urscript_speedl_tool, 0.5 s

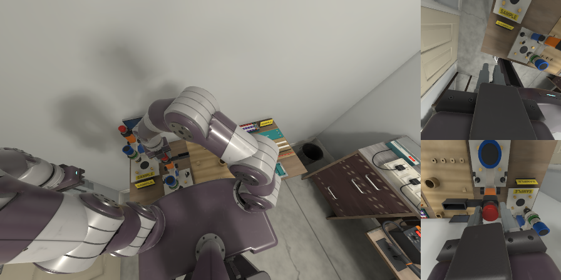R -221 617 277, 0 100 0, -89 0 -45, 41. L -435 510 109, 0 100 1, 91 0 41, 13. Base. Camera 926, 0 86 52, 100 0 0

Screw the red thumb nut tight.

speedl(in_tool([0.000, -0.001, 0.001, 0.00, 0.00, -0.02]), a=5) # right
rq_move(252) # right
speedl(in_tool([0.000, 0.001, 0.000, 0.00, 0.00, 0.00]), a=5) # left
rq_move(220) # left
set_base([0.000, 0.000, 0.000])
